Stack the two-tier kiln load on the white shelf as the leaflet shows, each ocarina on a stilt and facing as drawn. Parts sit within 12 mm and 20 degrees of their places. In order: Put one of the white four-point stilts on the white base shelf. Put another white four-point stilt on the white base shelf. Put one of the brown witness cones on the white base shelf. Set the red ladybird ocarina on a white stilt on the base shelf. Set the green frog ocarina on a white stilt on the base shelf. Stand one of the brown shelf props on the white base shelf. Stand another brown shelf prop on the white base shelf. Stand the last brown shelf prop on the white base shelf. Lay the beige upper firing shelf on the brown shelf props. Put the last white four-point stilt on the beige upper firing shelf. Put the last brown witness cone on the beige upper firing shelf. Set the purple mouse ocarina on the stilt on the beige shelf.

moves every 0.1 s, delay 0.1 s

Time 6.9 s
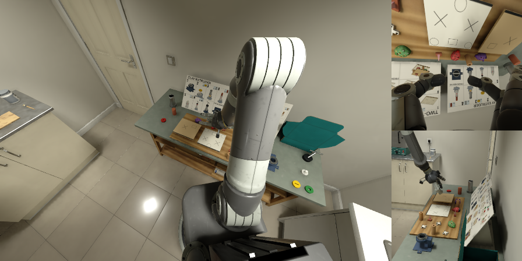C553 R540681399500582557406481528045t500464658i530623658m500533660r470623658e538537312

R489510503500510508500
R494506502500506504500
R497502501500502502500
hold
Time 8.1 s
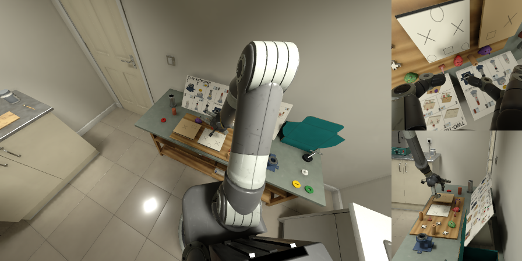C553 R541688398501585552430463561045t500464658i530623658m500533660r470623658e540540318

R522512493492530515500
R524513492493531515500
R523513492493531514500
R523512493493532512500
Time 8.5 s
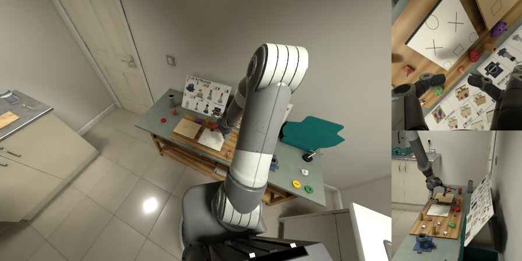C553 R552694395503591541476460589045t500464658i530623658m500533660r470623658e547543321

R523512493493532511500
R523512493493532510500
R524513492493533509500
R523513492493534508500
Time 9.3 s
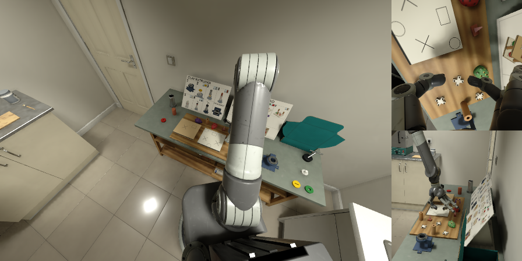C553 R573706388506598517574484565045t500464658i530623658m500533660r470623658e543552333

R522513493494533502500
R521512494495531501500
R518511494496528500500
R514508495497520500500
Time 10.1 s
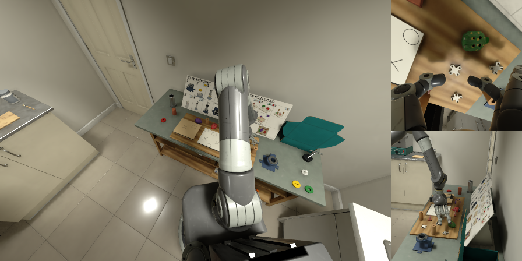C553 R586713383509600501600491504045t500464658i530623658m500533660r470623658e533566345

R501500499500500500500
hold
hold
R500509498500501498500t500503499m500495500
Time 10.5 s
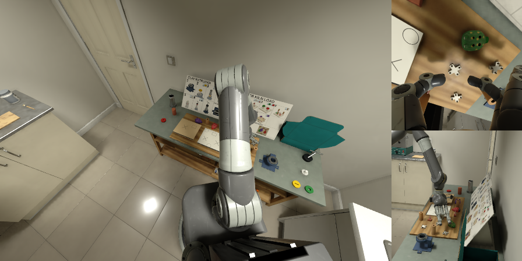C553 R586713383509600501600491504045t500464658i530623658m500533660r470623658e533566345

R501519497500501496500
R501523498t500503500
R501522499500500498500t500503500i500501499m500499500r500501499
R501517499t500503500i500499501m500499500r500499501
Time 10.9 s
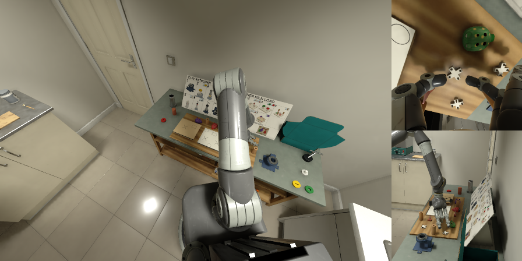C553 R586721382512599500599488503038t500467658i530623658m500529660r470623658e532570348

R499510500t500501500i500501499m500499500r500501499
R500506500i500499500m500498499r500499500
Ri500499501r500499501
Ri500499501m500499500r500499501
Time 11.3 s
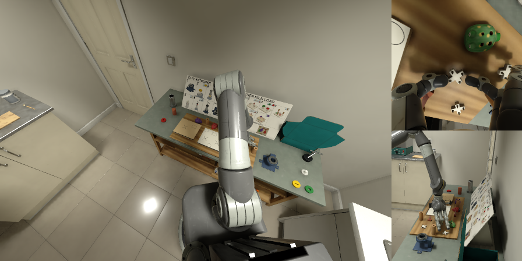C553 R586724382513599500599487503033t500471655i530620661m500527659r470620661e533573351

Ri500501499r500501499
Rt500498503
Rt500499503i500499500m500499500r500499500
Ri500498501r500498501
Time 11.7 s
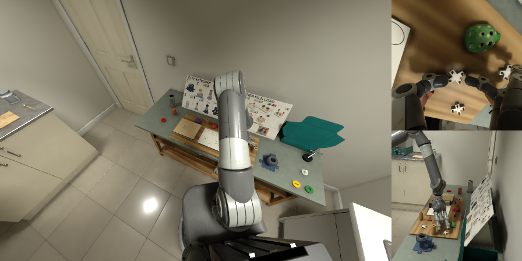C553 R586724382513599500599487503033t500471654i530620661m500527659r470620661e533573351

Ri500496503r500496503
Rm500499500
hold
Rt500499503
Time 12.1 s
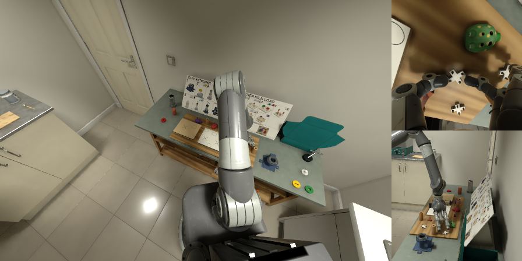C553 R586724382513599500599487503031t500471655i530616664m500526659r470616664e533573351

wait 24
Rm500499500
hold
hold
Rt500500503
hold
hold
hold
hold
hold
hold
hold
hold
hold
hold
hold
hold
R502499500
R502491500
R501482500t500500502m500499500
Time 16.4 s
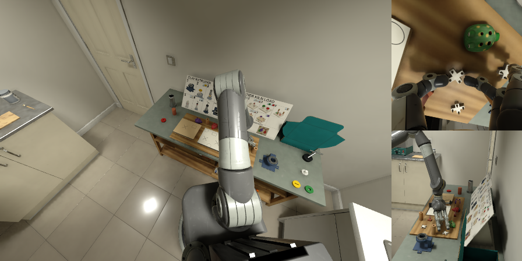C553 R586723382513599500599487503030t500471657i530616664m500525659r470616664e533573350

R500476500
R500482500t500501500m500499500
R500492501t500505500i500509493m500496501r500509492
Rt500505500
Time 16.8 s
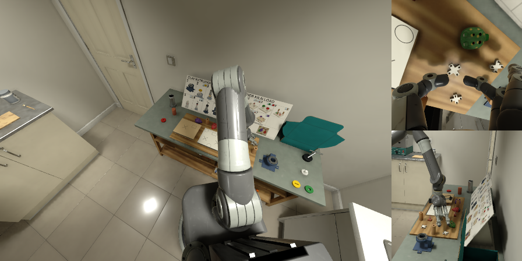C553 R586715382513599501599487503029t500472658i530616664m500524659r470616664e530568347

R500500500t500505500i500507494m500496500
Rt500504500m500495500
Rt500503500m500495500
Rt500503500m500495500
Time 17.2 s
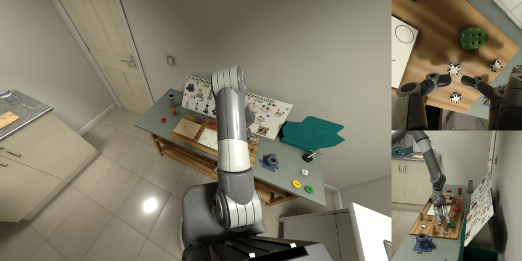C553 R586715382513599500599487503018t500477658i530622659m500518660r470624657e530567346

Rt500504500m500495500
Rt500504500m500495500
Rt500504500m500495500
Rt500504500m500495500
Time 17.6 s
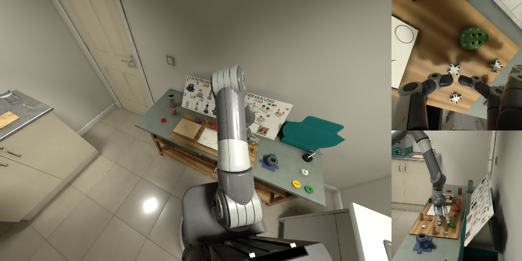C553 R586715382513599500599487503008t500481658i530622660m500512660r470624656e530568346

Rt500504500m500495500
Rt500500499i500504496m500506500
Rt500490499m500515500
Rt500485501m500519500
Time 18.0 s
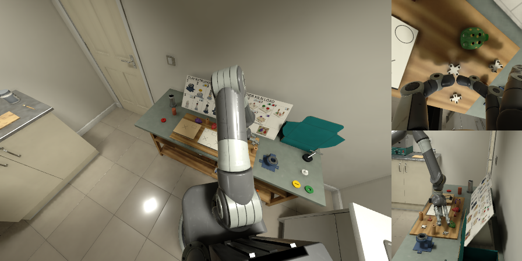C553 R586715382513599500599487503005t500483658i530622660m500512660r470624656e530568346

Ri500504496
Ri500503497
Rt500497500
hold
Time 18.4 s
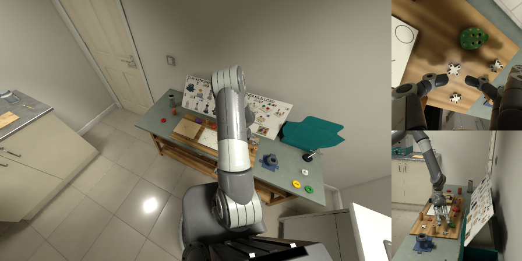C553 R586715382513599500599487503035t500470659i530621660m500528660r470624656e530568346

Rt500500499
R500501500i500503497
R500506500
R500513500
R500518500i500503497
R500518500
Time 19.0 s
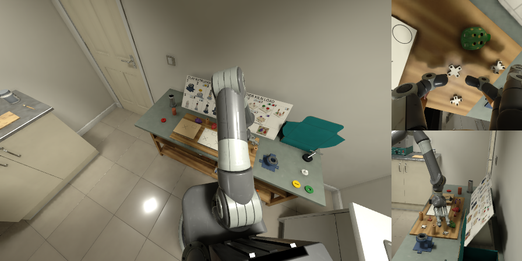C553 R586718382513599500599487503035t500470658i530620661m500528660r470624656e531569348

R500514500i500503497
R500509500i500503497
R500506500i500506495
Rt500500502m500497500
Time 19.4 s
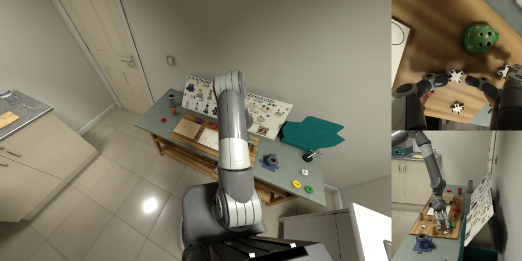C553 R586724382513599500599487503034t500471656i530618663m500528660r470624656e533573350

Rt500502503m500495500
Ri500503497m500495500
Rm500495500
Rt500501503m500495500
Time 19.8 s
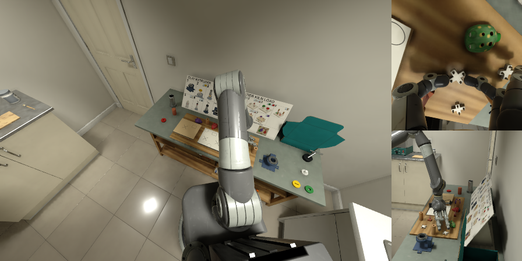C553 R586724383513599500599487503027t500473655i530624658m500524660r470624656e533573351

Rm500495500
Rt500501503m500495500
Rt500502502m500495500
Rm500495500
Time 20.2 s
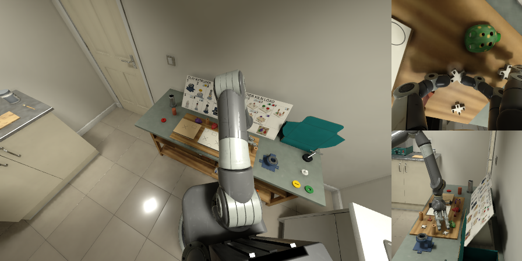C553 R586724383513599500599487503020t500475655i530621660m500519660r470624656e533573350

Rt500502502m500495500
Rt500502502m500495500
Rt500502502m500495500
Rt500497502m500496500
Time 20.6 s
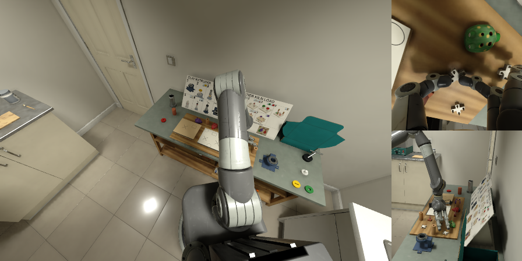C553 R586724383513599500599487503011t500478655i530621660m500513660r470624656e533573350

Rm500496501
Rt500499502m500499500r500500501
Ri500501499r500498502
Ri500500499r500495504
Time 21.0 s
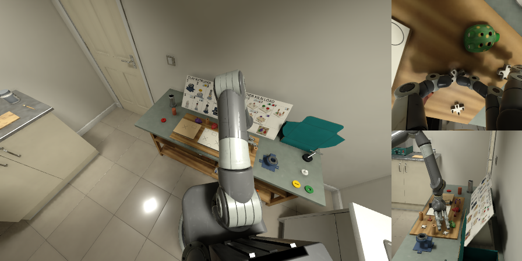C553 R586724383513599500599487503007t500478655i530621660m500508659r470625656e533573350

Ri500499500r500493506
Rr500495505
hold
Ri500504497r500496503
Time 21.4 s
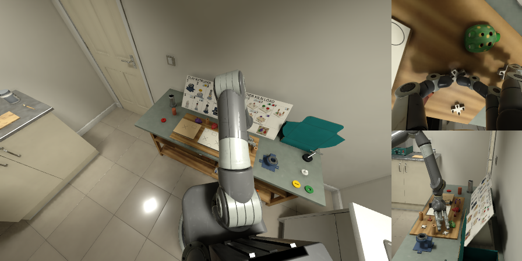C553 R586724383513599500599487503007t500479655i530615665m500509659r470619662e533573350

R501503500i500505496r500499500
R501500500t500498502i500505496m500504500r500502498
R501496500t500494503i500505496m500512501r500506495
R501490500t500491503i500505496m500517501r500507494
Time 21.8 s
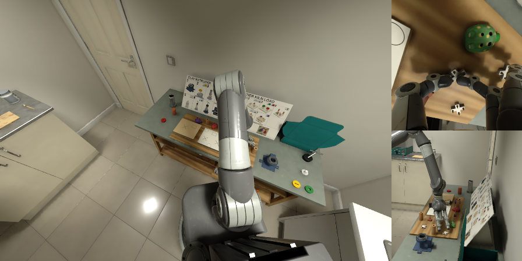C553 R586724382513599500599487503008t500479656i530618663m500510659r470617663e533573350

R500485500i500505496m500515501r500506495
R500484500i500504496
R500487499
R500492500t500499500
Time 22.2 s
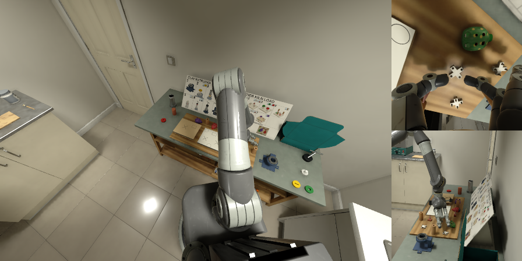C553 R586719382513599501599487503032t500471658i530623659m500527660r470624657e531569348

R500497500
hold
hold
hold
R502511501500498500500
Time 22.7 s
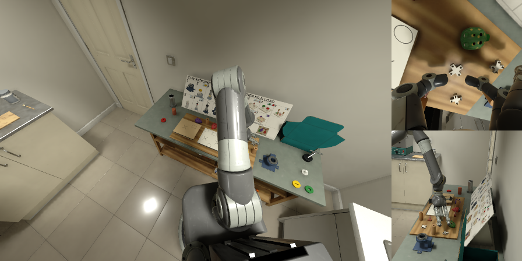C553 R586716382513599500599487503035t500470658i530624657m500528660r470625657e530568347

R504521501500496500500
R503521501500497500500
R501515500
R499508500
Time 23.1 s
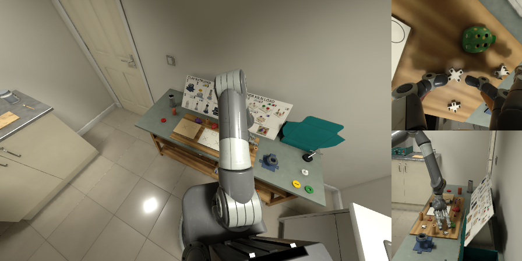C553 R587723382513599500599487507035t500470658i530624657m500528660r470625657e534572350

Rt500503502m500495500
R501504500500500500500
Rm500495500
Rt500501503m500495500
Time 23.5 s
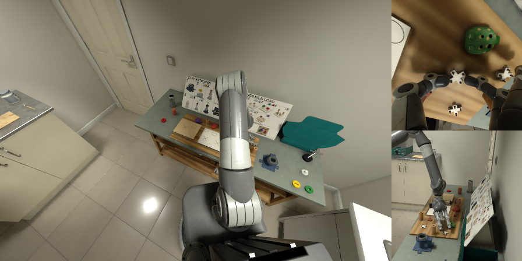C553 R587724383513599501599487507027t500474655i530624657m500525660r470625657e535573350

Rm500495500
Rt500501503m500498500
Rt500501502m500501499
Rt500502503m500501500
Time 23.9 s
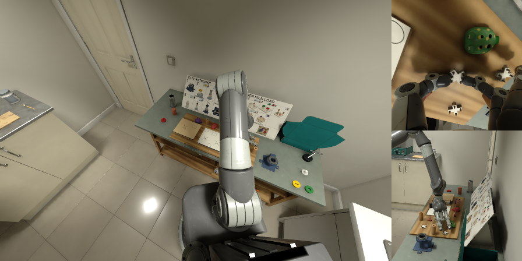C553 R587724383513599501599487507020t500477655i530624657m500520660r470625657e535573350

Rt500497502i500499501m500497499r500499501
R502504499t500497502i500496504r500495504
Ri500494505r500494505
Rt500498502i500494505r500494505
Ri500497502m500498500r500495504
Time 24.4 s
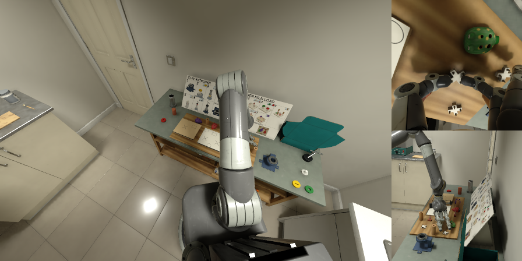C553 R587724383513599501599487507019t500477655i530620661m500519660r470620661e535573350

Ri500497502
Rt500499503
R501502499i500498502
R501498499r500499501
R501496499t500498503i500500501m500501500r500500501
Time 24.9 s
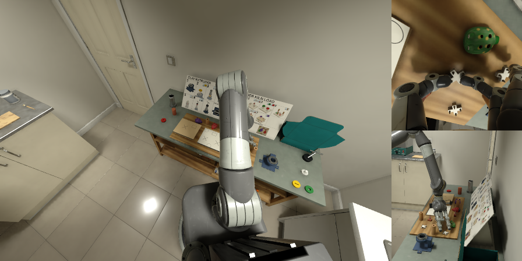C553 R587724383513599501599487507018t500477655i530616664m500518660r470616664e535573350

R501495500t500495502i500503497m500506500r500504497
R500494500t500492501i500507494m500512500r500507494
R500495500t500492501i500508492m500513500r500508493
R500496500i500510491
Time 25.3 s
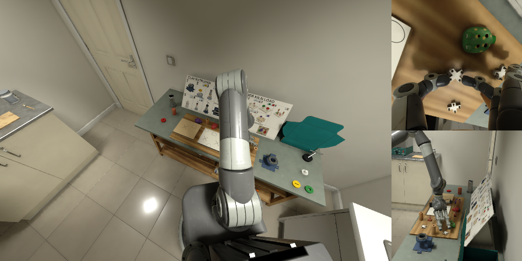C553 R587722383513599501599487507026t500472658i530617664m500522660r470619662e534571349

Ri500505496
Rt500498499i500505496
hold
hold
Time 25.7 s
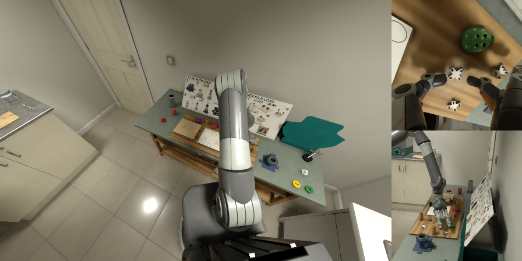C553 R587721383513599501599487507041t500467658i530623658m500531660r470625657e534571349

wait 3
R500503500
R501505500
R501507500
R501507500
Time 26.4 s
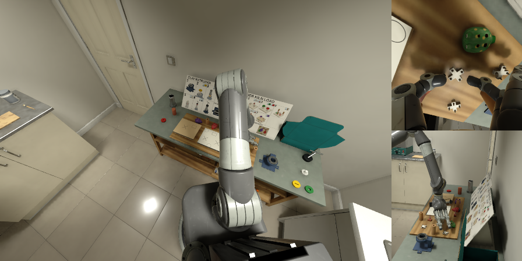C553 R588722383513599501599487507042t500467657i530623658m500532660r470625657e534572349

R500506500
R500504500
R500502500
hold
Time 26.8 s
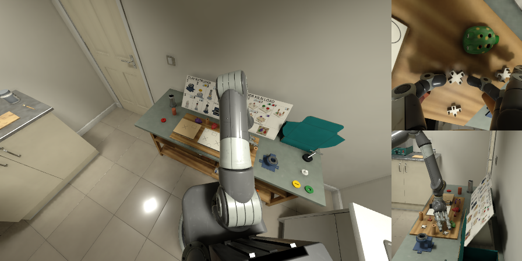C553 R588725383513599501599487507042t500467657i530623658m500532660r470625657e535573350

Rt500505500m500496500
Rm500495500
hold
Rt500501500i500500499m500499499r500498502
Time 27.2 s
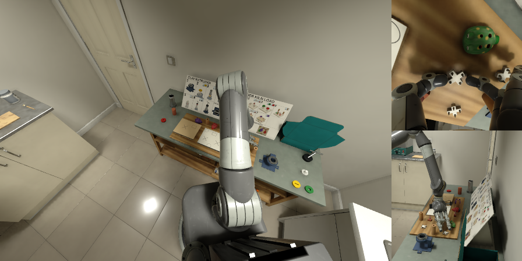C553 R588725383513599501599487507034t500470657i530623658m500528660r470625657e535574350

Ri500499501m500500499r500495504
Rt500498500i500502498m500499500r500499500
Rt500499500i500502498m500498500r500498502
Ri500500499r500498502
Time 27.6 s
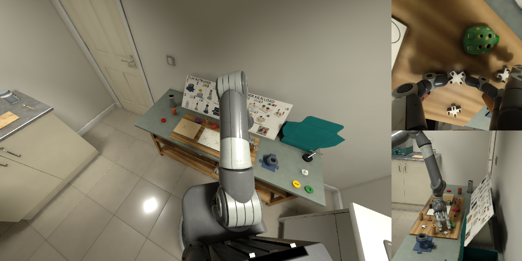C553 R588725383513599501599487507034t500470657i530621660m500527659r470622659e535574350

Rt500503501i500503497m500498501r500502498
Rt500505501m500496501
Rm500496501
Rt500504500m500495500
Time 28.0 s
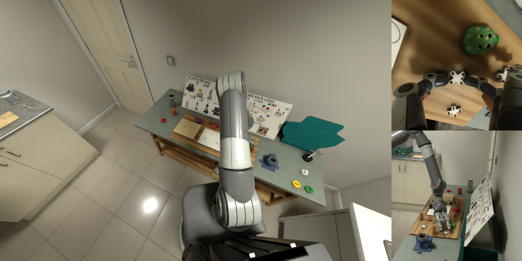C553 R588725383513599501599487507028t500473658i530620661m500524660r470623658e535574350

Rt500504500m500495500
Rt500500499i500503497m500498499r500499502
Ri500502499m500498498r500497503
Ri500501499r500495504
Ri500500499r500494505
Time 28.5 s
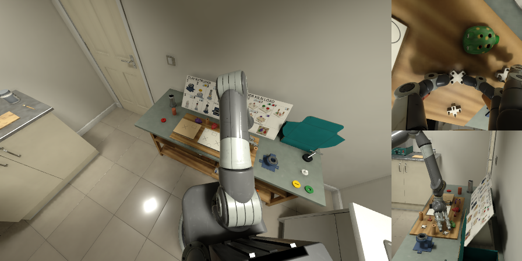C553 R588725383513599501599487507026t500473658i530620661m500522661r470624658e535574350

Ri500498502r500495504
Ri500496503r500496503
R500498500
R500491500i500499500m500499500
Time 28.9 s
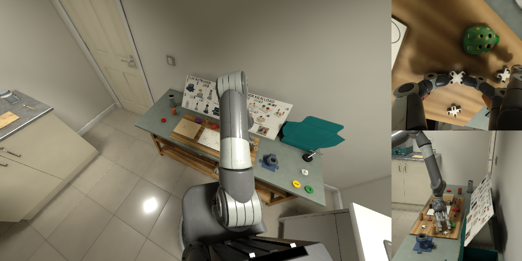C553 R588725383513599501599487507026t500473658i530620661m500522660r470617663e535574350

R500482500
R500477500
R500479500t500502499m500498499
R500487500
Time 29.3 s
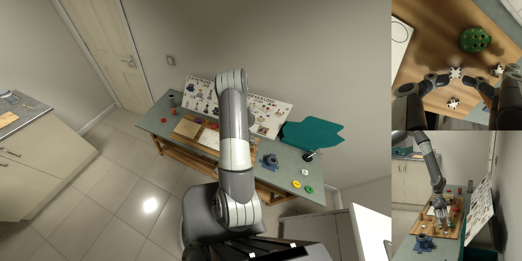C553 R588718383513599501599487507025t500473658i530613667m500521660r470616664e533569348

Rt500505500i500512490m500496500r500509493
Rm500496501
Rt500504501m500496501
Rt500504500m500496500
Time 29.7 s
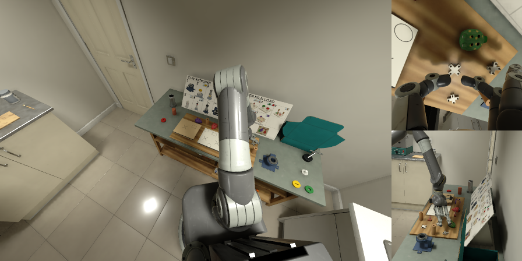C553 R588715383513599501599487507018t500477657i530620661m500518660r470622659e532567346

Rt500504500m500495500
Rt500504500i500502498m500495500
Rt500504500m500495500
Rt500504500m500495500
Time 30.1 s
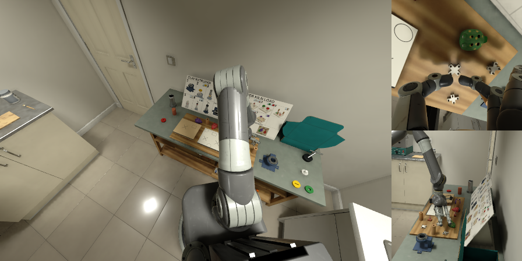C553 R588715383513599501599487507009t500481658i530623659m500513660r470624657e532567346

Rt500504500m500495500
Rt500497500i500503497m500507500
R500502500t500488500m500517500
R500503500500499501500t500484500m500520500
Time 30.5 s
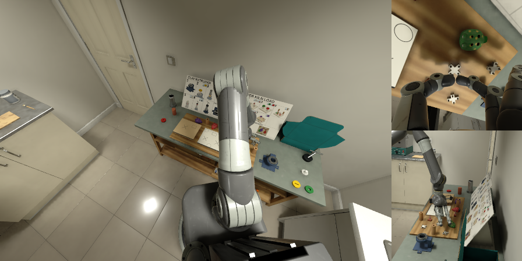C553 R588715383513599501599487507002t500484658i530622659m500509660r470624657e532567346

R500505500i500504496
R500505500500499501500
R500506500500499502500m500503500
R501506500
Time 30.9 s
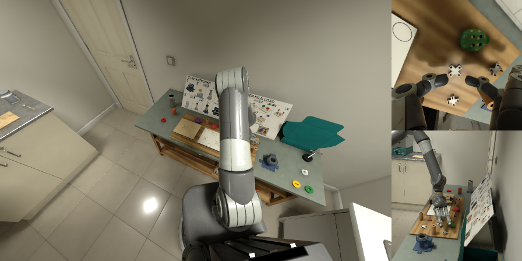C553 R587717383512599501599488508035t500470658i530622659m500528660r470624657e534568347

R501505500500500501500
R499504500500499501500
R499503500500499501500
R501502500500500501500
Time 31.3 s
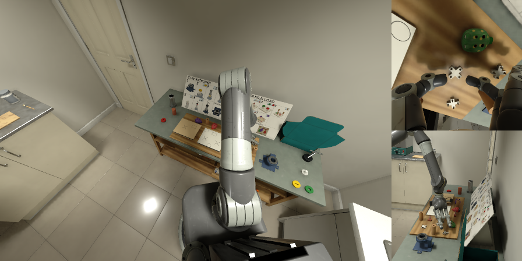C553 R588720383510600501599490510038t500468658i530622659m500529660r470624657e537569348

R501504500
R500508500
R500511500
R500512500
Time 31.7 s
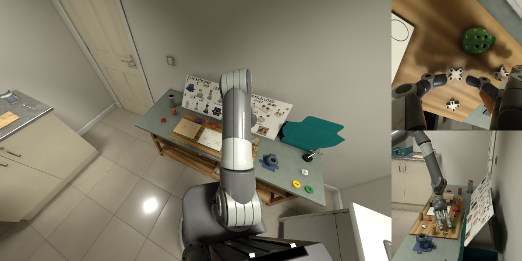C553 R588722383509600501599491509038t500468658i530622659m500529660r470624657e538571349

R500509499
R500505500
R500502500
hold
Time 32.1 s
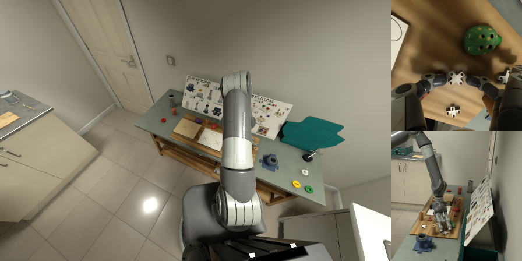C553 R588726383509600501599491510038t500468658i530622659m500529660r470624657e539573350

hold
Rt500506500i500503498m500496500
Rt500507500m500495500
Rm500495500
Rm500495500
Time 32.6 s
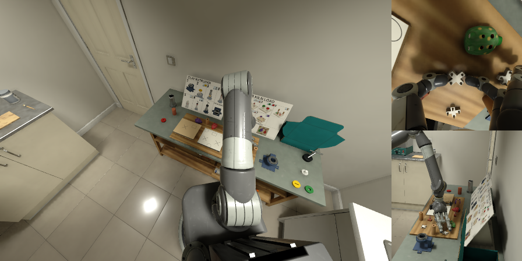C553 R588726383509600501599491510032t500472658i530623658m500527660r470624657e540573350

Rm500495500
Rt500502500m500495500
Rt500503500m500495500
Rt500499500i500499501m500498499r500499501
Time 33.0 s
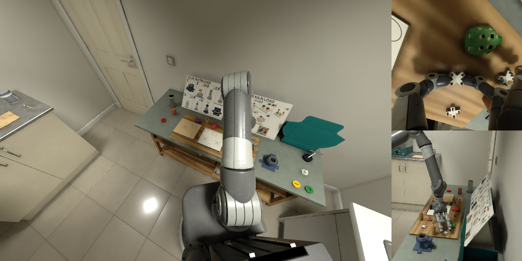C553 R588726383509600501599491509023t500475658i530625657m500521661r470624657e540573350

R500501500t500499499i500495505r500495504
Ri500493506r500494505
Ri500493506r500494505
Rt500502500i500496503m500497499r500494505
Ri500497502r500495504
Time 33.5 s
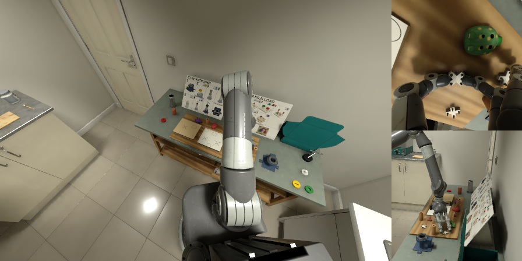C553 R588726383509600501599491509023t500474657i530618662m500521660r470619662e540573350

hold
Ri500497502
R500500500
R500498500
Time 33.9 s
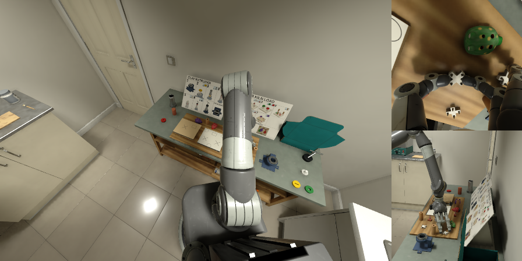C553 R588726383509600501599491510023t500474658i530615665m500521660r470614665e540573350

R500496500
R500491500
R500487500
R500485500
